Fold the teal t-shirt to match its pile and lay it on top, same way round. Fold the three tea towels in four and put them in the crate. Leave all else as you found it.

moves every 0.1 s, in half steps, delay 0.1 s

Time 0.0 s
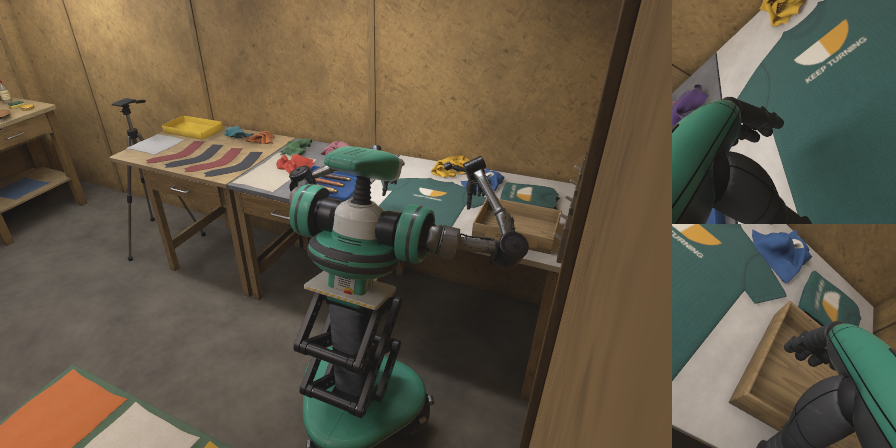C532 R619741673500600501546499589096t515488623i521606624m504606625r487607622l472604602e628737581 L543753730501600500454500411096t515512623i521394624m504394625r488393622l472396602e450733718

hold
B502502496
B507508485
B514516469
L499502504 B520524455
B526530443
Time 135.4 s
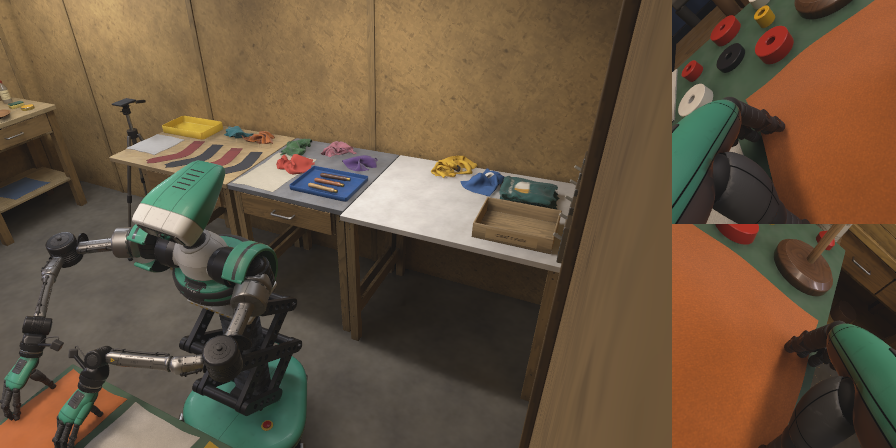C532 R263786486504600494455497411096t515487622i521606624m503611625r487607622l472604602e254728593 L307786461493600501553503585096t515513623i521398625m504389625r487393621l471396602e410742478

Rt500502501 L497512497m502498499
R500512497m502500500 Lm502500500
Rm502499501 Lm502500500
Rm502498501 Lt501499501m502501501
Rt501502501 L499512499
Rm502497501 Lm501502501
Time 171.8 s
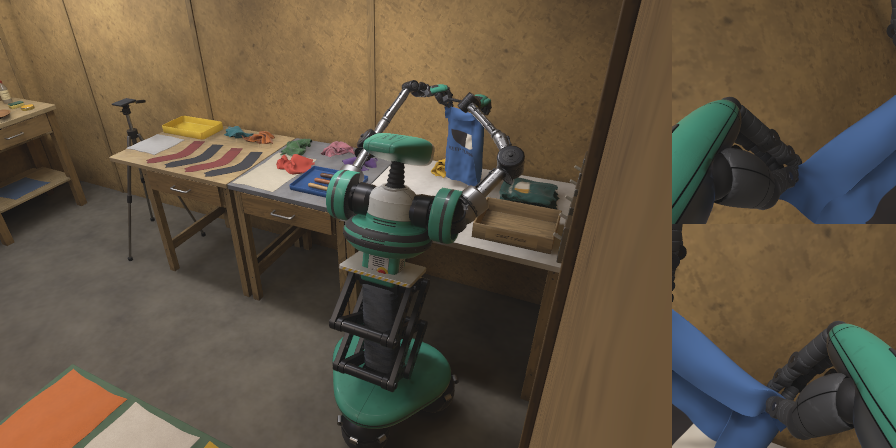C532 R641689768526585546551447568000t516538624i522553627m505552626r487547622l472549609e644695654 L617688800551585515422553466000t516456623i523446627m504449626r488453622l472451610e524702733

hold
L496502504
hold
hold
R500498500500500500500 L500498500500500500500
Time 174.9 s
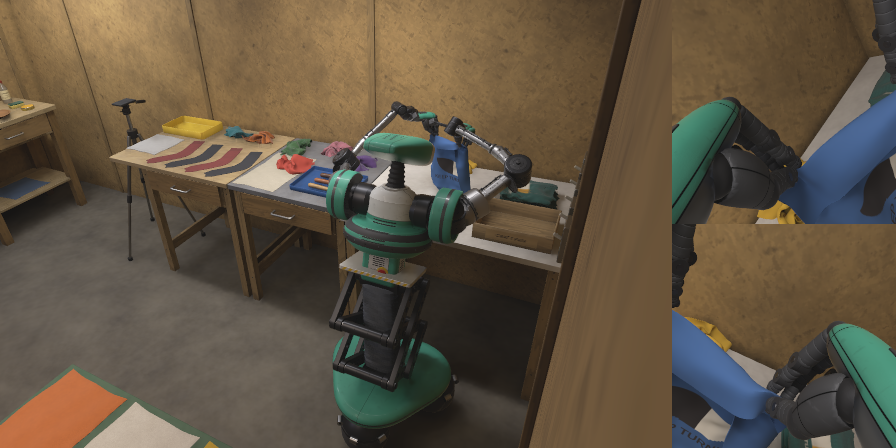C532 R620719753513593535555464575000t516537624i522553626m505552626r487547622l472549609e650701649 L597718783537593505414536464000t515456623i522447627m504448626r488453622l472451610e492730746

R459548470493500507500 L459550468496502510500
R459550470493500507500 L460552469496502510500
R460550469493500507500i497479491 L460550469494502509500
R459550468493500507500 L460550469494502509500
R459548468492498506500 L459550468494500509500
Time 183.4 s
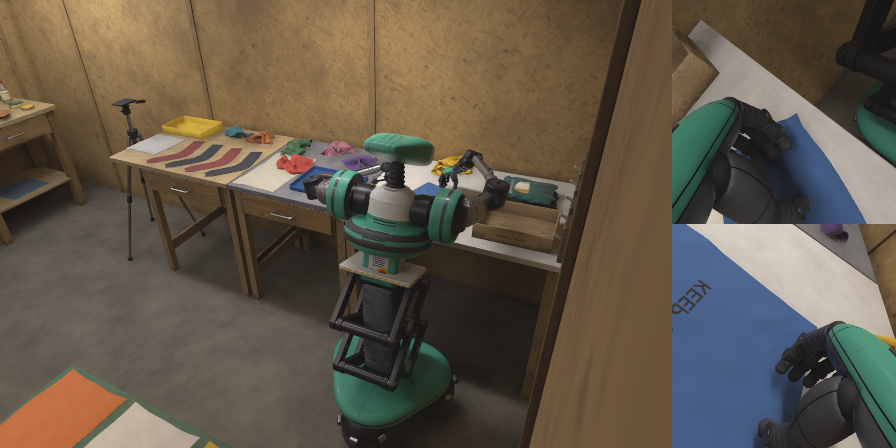C532 R616784772499600501431499573045t515517624i521577625m504577626r487578621l472580609e640737673 L556783716501600499431502572044t515482624i521424625m504424625r487423621l472421609e460753735

hold
hold
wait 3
R499502499 L500502500
R499504499 L499504499
R500508500 L499506499
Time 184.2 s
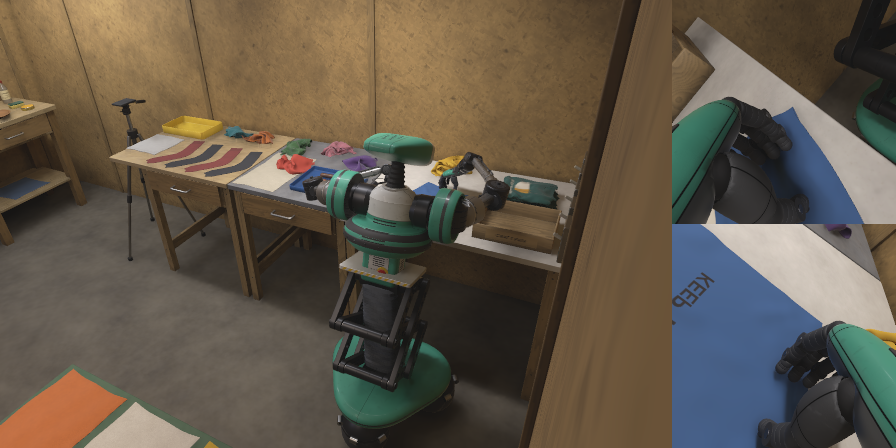C532 R616785772499600501431499573045t515517624i521577625m504577626r487578621l472580609e640737673 L556784716501600499431501572044t515482624i521424625m504424625r487423621l472421609e460754735

R500508500 L500504500
R500508500 L500504500
R500508500 L500506500
L500506500
L500508500
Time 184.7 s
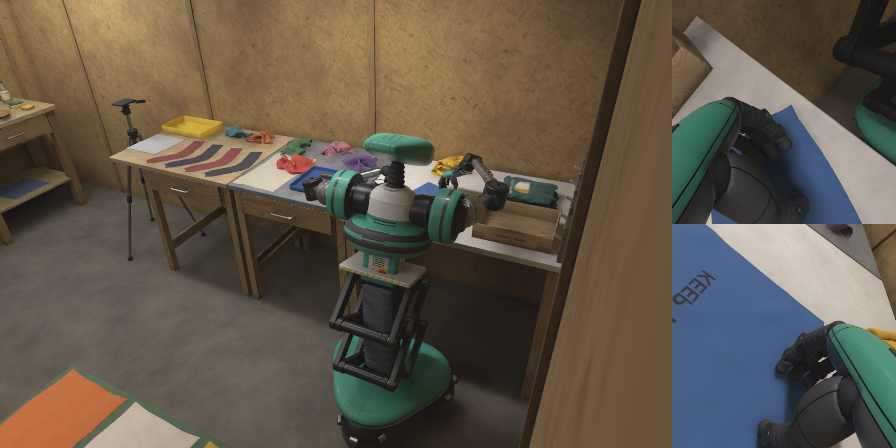C532 R616786772499600501431499573046t515516624i521577625m504577626r487578621l472580609e640738673 L556785715501600499431502572043t515483624i521424625m504424625r487423621l472421609e460754735

L500508500500500500500
Lt501500500
hold
Lt501499501
R500508500t500503500i500497500m500497500r500498500l500497500 Lt501497501i500502501m500502501r500502500l500502500
R500508500500500500500t500505500i500495500m500494500r500495500l500495500 L499506501t501495500i500504500m500504500r500505500l500504500
R500508500499500499500i500495500l500495500 Lt500495500i500505500m500505500
Ri500495500m500494500r500495500l500495500 L500506503t500494500i500506500m500505500r500505500l500504500
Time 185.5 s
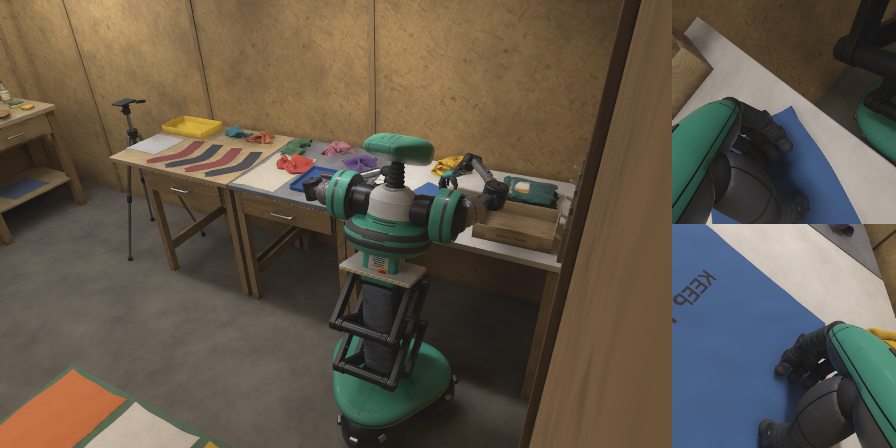C532 R616786772500600500431500573040t514518624i521573625m504573626r487574621l472576609e640737673 L556785715502600499431502572038t515480624i521427625m504428625r487427621l472425609e460754735

R500508500499500499500t501505500i500495500m500494500r500495500l500495500 Lm500505500r500504500l500504500
Ri500495500m500495500l500495500 Lt500495500i500505500m500505500r500504500l500504500
R501510501t501505500i500495500m500495500r500496500l500495500 Lt500495500i500506500m500505500r500504500l500505500
Rt500505500i500495500m500495500r500496500l500495500 Lt500494500i500506500m500505500r500504500l500505500
Rt500505500i500495500m500495500r500496500l500495500 Lt500494500i500505500m500505500r500504500l500505500
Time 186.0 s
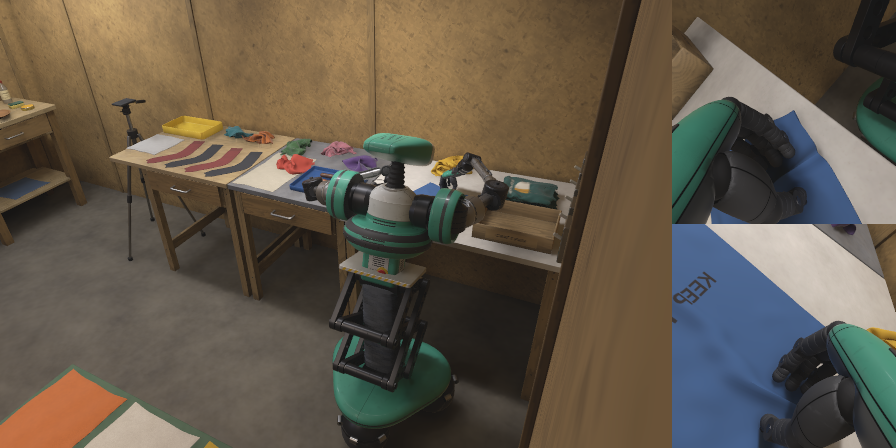C532 R616786772501600500431501573028t515522624i521565625m504565625r487568621l472568609e639737673 L556785715502600499431502572025t515475625i521434626m504435625r487433621l472431609e460754735

Rt500505500i500495500m500495500r500496500l500495500 Lt500494500i500506500m500505500r500504500l500506500
R500508500t500506500i500495500m500495500r500496500l500495500 Lt500494500i500506500m500505500r500504500l500506500
Rt500506500i500495500m500495500r500496500l500495500 Lt500494500i500506500m500505500r500504500l500506500
R500510500t500506500i500495500m500495500r500496500l500495500 Lt500494500i500506500m500505500r500504500l500506500
Rt500506500i500495500m500495500r500496500l500495500 Lt500493500i500506500m500505500r500504500l500506500
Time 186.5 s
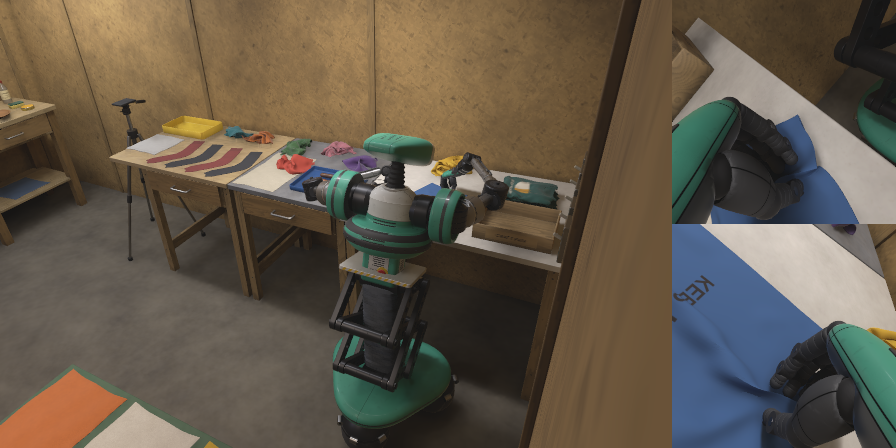C532 R616786772501600500431501573015t515528625i521558626m504557625r487562621l472560609e639737673 L557785715502600499431502572010t515467625i521442626m504442625r487439621l472440610e460754735

Rt500506500i500494500m500495500r500496500l500495500 Lt500493500i500507500m500505500r500504500l501506500
Rt501507500i500494500m500495500r500495500l500495500 Lt500493499i500507499m500505500r500504500l501506500
R501510501t501507500i500494500m500495500r500495500l501495500 Lt501491499i500508498m500505500r500505500l500506500
Rt501508500i500494499m500495500r500495500l501495500 Lt501491499i500504499m500506500r500505500l500506500
Rt501508499i500495498m500494499r500495500l501495500 Lt501496499m500506499r500505500
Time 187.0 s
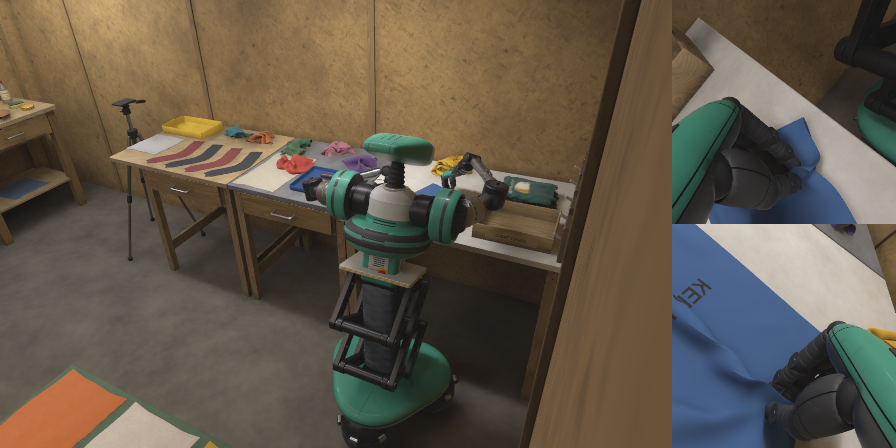C532 R616786772501600500431501573001t515535625i521550626m504550626r487555621l472553609e639737673 L557785715502600499431502572000t514462626i521446626m504448626r487446621l472449610e460754735

Rt500507499r500495500l500496500 Lt501489496i499507497m500503498r500507500
Rt501515495i499492497m500496498r500493500 Lt503476491i499515495m501506497
Rt503526489i498486494m501494496 Lt504465484i498520491m501508495
Rt504535483i497481491m501492495 Lt505463483i498521491m501510495
hold
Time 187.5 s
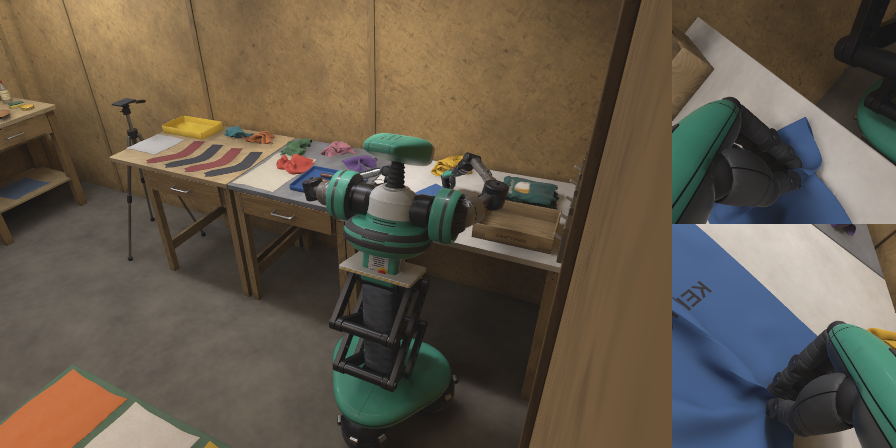C532 R616786772501600500431501573000t515537625i521549625m504548625r487547622l472549609e639737673 L556785715502600499431502572000t514460625i522448626m504449625r487453621l472451610e460754735

hold
hold
hold
R503498500 L501496501
R501484499 L501482501
R500462500t504533484 L501462501
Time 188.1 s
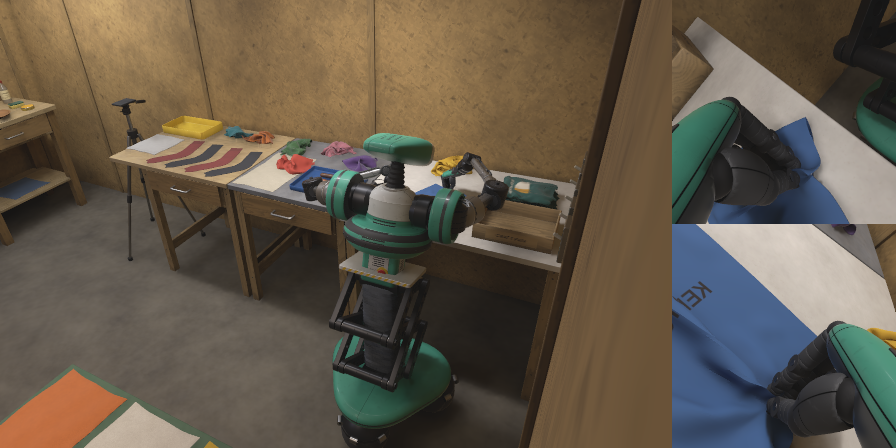C532 R616785772501600500431501573000t515538625i522549625m503548625r487547622l472549609e640737673 L556785716501600499431502572000t514459625i521447626m504449626r487453621l472451610e460754735

R499444499 L500446500t505466483
R499436499501500501500 L500438500
R500438500 L500438500
R500440500 L501440501
R500442500 L501442501
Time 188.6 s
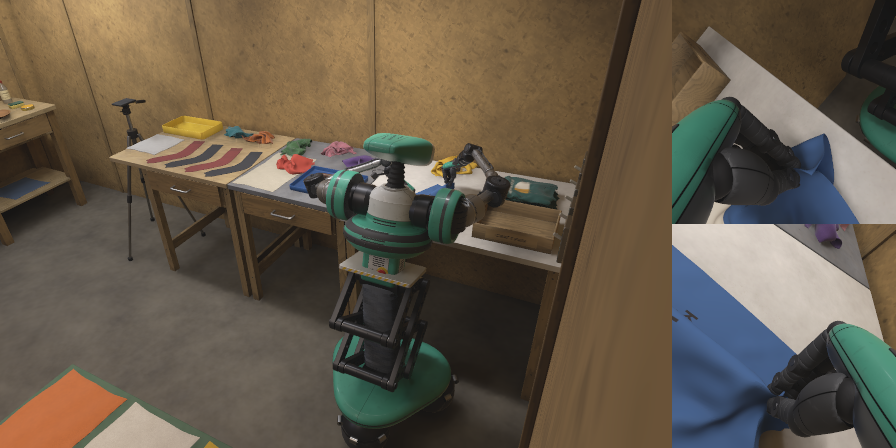C532 R616771772500600500431500573000t515538625i522549625m503548625r487547621l472549609e640731673 L557771716502600499431502572000t514459625i521447626m504449626r487453621l472451610e463750738

R499440499e497468503 L501440501
R499440499500500503500e496468504 L500440500
R499440499e494470503 L500440500
R499440499 L503440500
R499440499 L501440501499500501500
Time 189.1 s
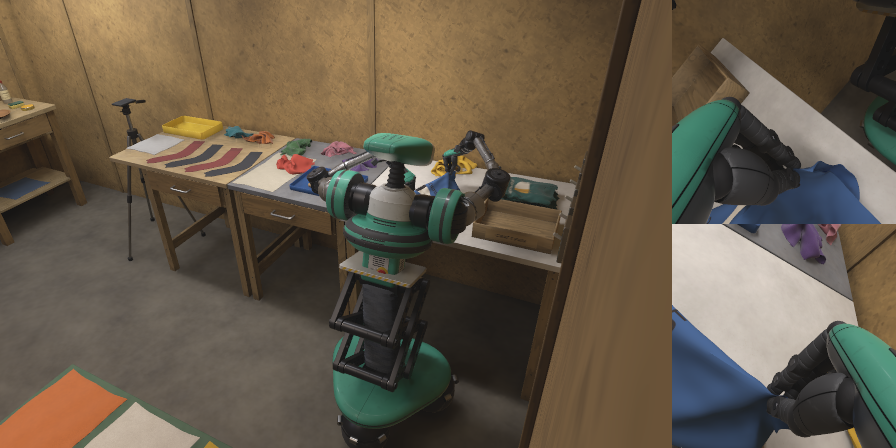C532 R616756772499600500431499573000t515538625i522549625m503548625r487547621l472549609e639724674 L557755716501600499431502572000t514459625i521447626m504449626r487453621l472451610e468745741

R499442499 L501442501
R501452499 L500452500e516476510
R500464500501498501500 L500466500e510480507
R500482500 L500482500
R500494500500500500500
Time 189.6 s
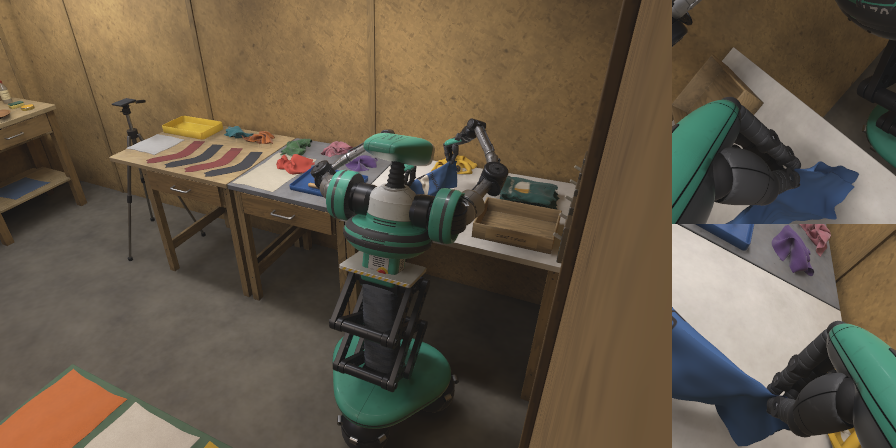C532 R616744771499600501431498572000t515538625i522549625m503548625r487547621l472549609e637719676 L557743716501600498431502572000t514459625i521447626m504449626r487453621l472451610e472740743

hold
hold
hold
hold
hold
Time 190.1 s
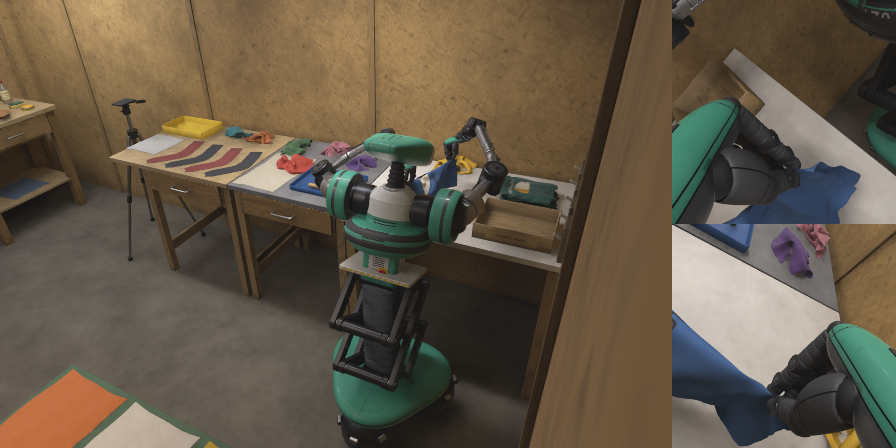C532 R616744771499600501431499572000t515538625i522549625m503548625r487547621l472549609e637719676 L557743716501600498431502572000t514459625i521447626m504449626r487453621l472451610e472740743

L501500499
hold
R499498499
L500500500
hold
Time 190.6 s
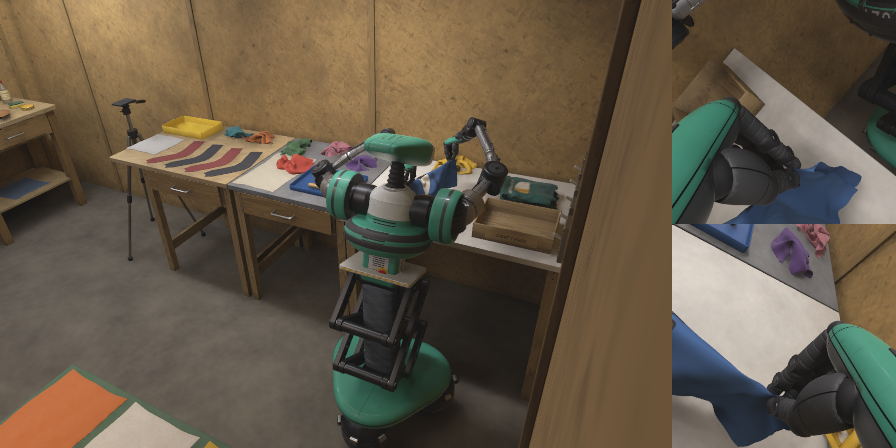C532 R616744771499600501431499573000t515538625i522549625m503548625r487547621l472549609e637719676 L557743716501600498431502572000t514459625i521447626m504449626r487453621l472451610e472740743

R500500500
hold
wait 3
R503500500 L501502499
R508502503 L503504497
R514506506 L504506496
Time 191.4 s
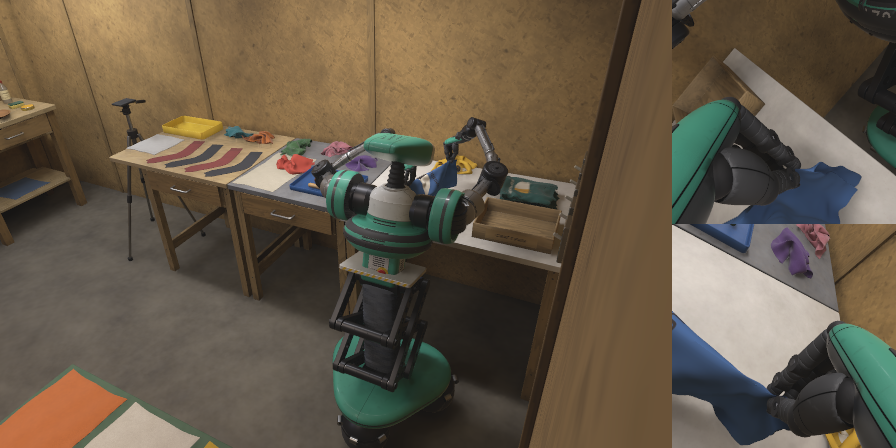C532 R616744772499600501431499573000t515538625i522549625m503548625r487547621l472549609e636719676 L557744716501600498431502572000t514459625i521447626m504449626r487453621l472451610e472740743

R516508507 L504508496
R516510507503500500500 L504510496
R516508507 L504510496
R516508504 L504508496501500499500
R510504504 L503504497
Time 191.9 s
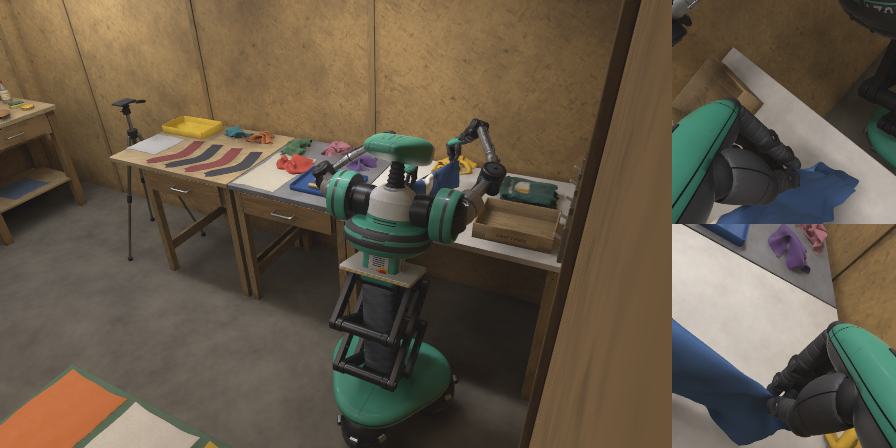C532 R620746774499600502431498572000t515538625i522549625m503548625r487547621l472549609e635720677 L559746715501600498431502572000t514459625i521447626m504449626r487453621l472451610e473741743

R506502503 L501502499
hold
hold
hold
hold
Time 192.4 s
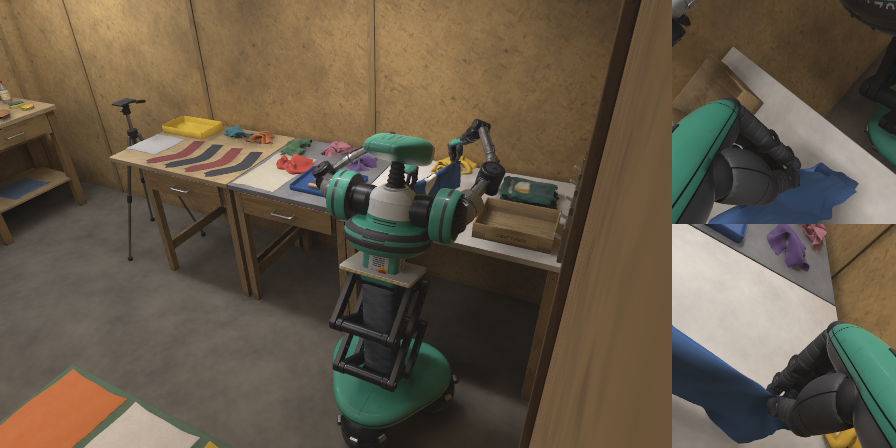C532 R621747774499600502431498572000t515538625i522549625m503548625r487547621l472549609e635720678 L559747715501600499431502572000t514459625i521447626m504449626r487453621l472451610e473741743

hold
hold
hold
hold
hold
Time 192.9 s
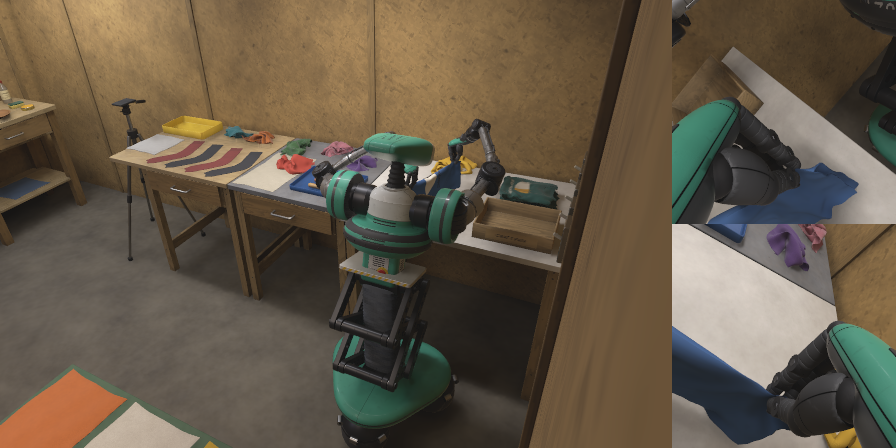C532 R621747774499600502431498572000t515538625i522549625m503548625r487547621l472549609e635720678 L559747715502600499431502573000t514459625i521447626m504449626r487453621l472451610e473741743

hold
hold
hold
hold
R510500504 L510500504
R523502508 L520502508
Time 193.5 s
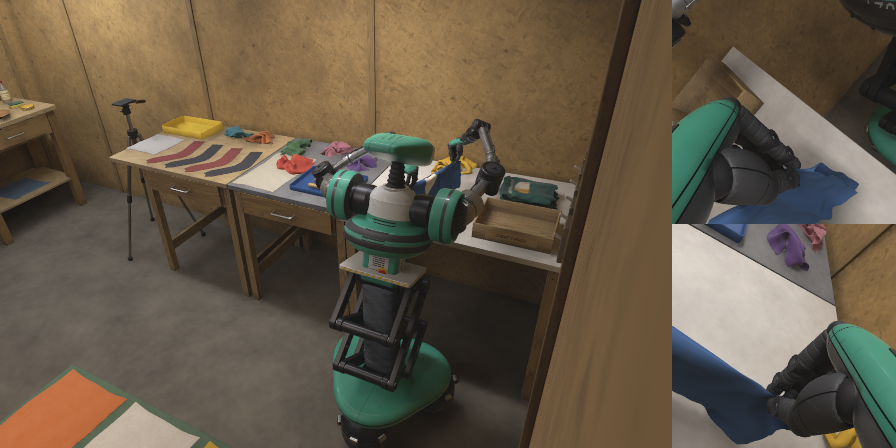C532 R622747774499600502431498573000t515538625i522549625m503548625r487547621l472549609e634720678 L559747715502600499431502572000t514459625i521447626m504449626r487453621l472451610e473741743

R535508510 L531506508
R540514506 L537512503
R538522496499500499500 L537520494
R534528486 L532528484
R531534480 L530534479499500499500
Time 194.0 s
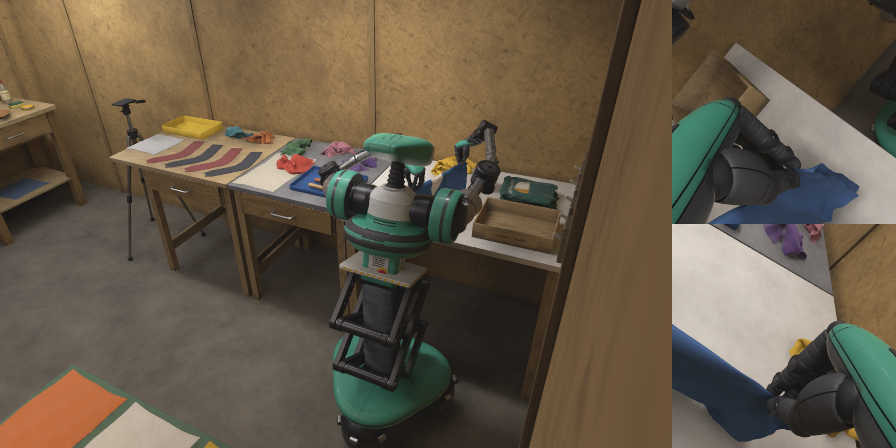C532 R631751775499600501431499572000t515538625i522549625m503548625r487547621l472549609e632721680 L568751715501600499431502573000t514459625i521447626m504449626r487453621l472451610e481743745

R531534477 L530536479
R530536476e534518472 L528538477
R527536476e532516470 L527536476500500500500
R525536474 L525534472
R525536472 L524536473
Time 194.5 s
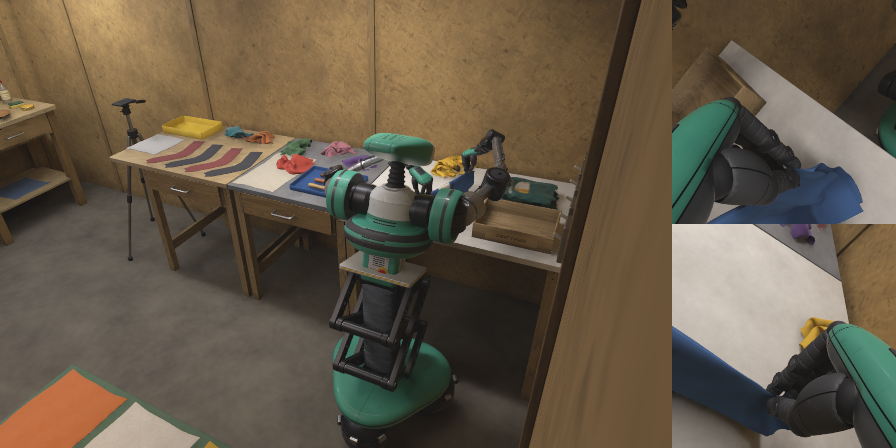C532 R638761769499600501431499572000t515538625i522549625m503548625r487547621l472549609e640726673 L575760709501600498431502573000t514459625i521447626m504449626r487453621l472451610e486747744

R525534472 L524536473
R525534472 L524536473
R524536473 L524534470
R525536474 L524536473e518510496
R525536474 L524536473
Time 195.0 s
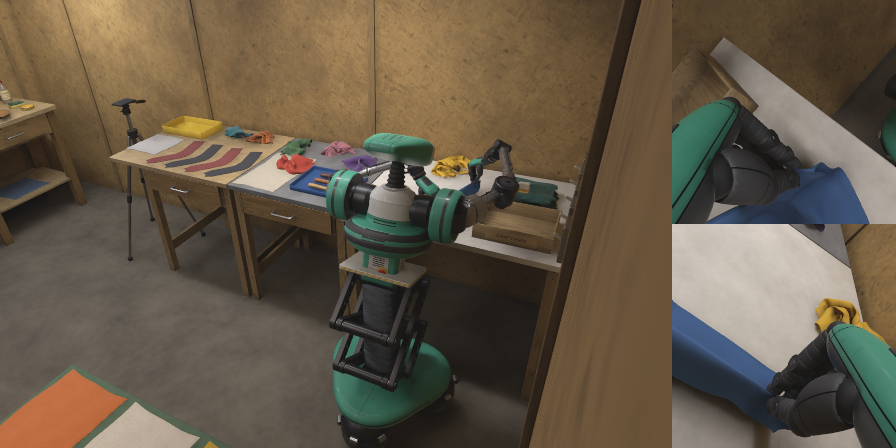C532 R645770762499600501431499572000t515538625i522549625m503548625r487547621l472549609e647732666 L582770702501600498431502573000t514459625i521447626m504449626r487453621l472451610e491751743

R524534473 L524536473
R525536472 L524534470
R525532472 L525532472
R528530469 L527530470
R527528470 L527530470
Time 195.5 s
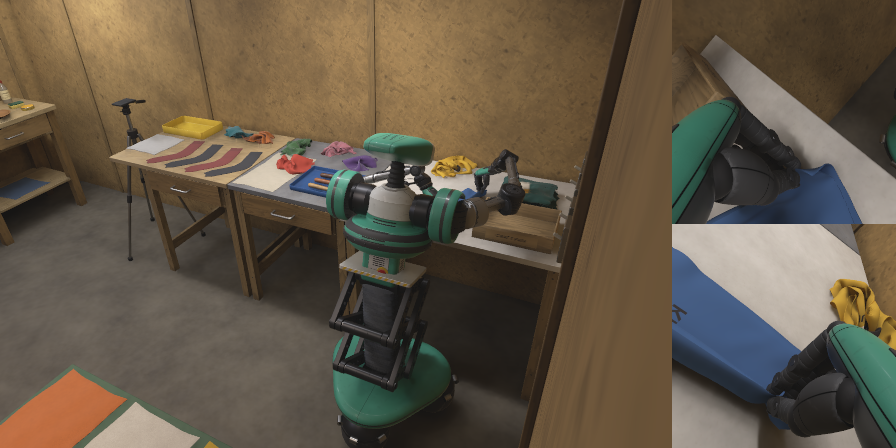C532 R651779755499600501431498572000t515538625i522549625m503548625r487547621l472549609e651736659 L588778696501600498431502573000t514459625i521447626m504449626r487453621l472451610e497755741

R523522474 L523522474
R517514480 L517514480
R508506489 L508506491
R504502496
L500500500
